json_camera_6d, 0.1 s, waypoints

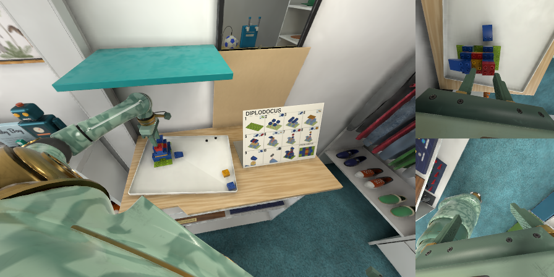R 387 498 426, 0 68 73, 86 38 -35, 110. L -251 9 674, 1 68 74, 2 74 -68, 39. Base. Head 31 47. Camera 647, 0 -68 -73
{"right": {"position": [0.387, 0.498, 0.426], "rotation": [0.514, -0.627, 0.585, 0.858, 0.377, -0.350], "gripper": 0.110}, "left": {"position": [-0.251, 0.009, 0.674], "rotation": [1.000, -0.024, 0.002, 0.018, 0.735, -0.677], "gripper": 0.039}, "base": [0.000, 0.000, 0.000], "head": [0.540, 0.821]}

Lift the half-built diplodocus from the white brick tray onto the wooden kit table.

{"right": {"position": [0.387, 0.498, 0.426], "rotation": [0.514, -0.627, 0.585, 0.858, 0.377, -0.350], "gripper": 0.110}, "left": {"position": [-0.252, 0.002, 0.678], "rotation": [0.990, 0.090, -0.105, -0.137, 0.729, -0.671], "gripper": 0.039}, "base": [0.000, 0.000, 0.000], "head": [0.538, 0.821]}
